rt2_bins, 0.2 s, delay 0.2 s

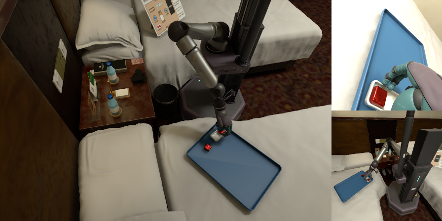R 120 500 565, 12 6 -99, -41 91 0, 47, tips 15 17 124, 24 79 126, 6 77 125, -10 41 59, -22 41 54. Base. Camera 476 1063 1546, -5 -59 -80, -100 10 -1

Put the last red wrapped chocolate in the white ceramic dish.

0 144 144 134 124 133 142 116 128 128 128 128 125 128 128 128 128 128 128 128 129 128 129 128 128 128
